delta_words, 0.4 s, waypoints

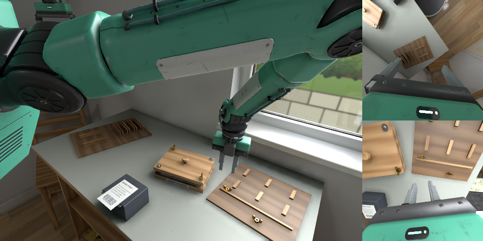R 163 445 542, -1 100 0, 93 1 -37, 30. L -470 73 854, 0 100 0, -100 0 -1, 110. Base. Camera 614, 1 45 90, 100 -1 0

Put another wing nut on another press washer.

R right 64 down 44 near 53 ccw 29 L right 0 tipaway 0 B500500500
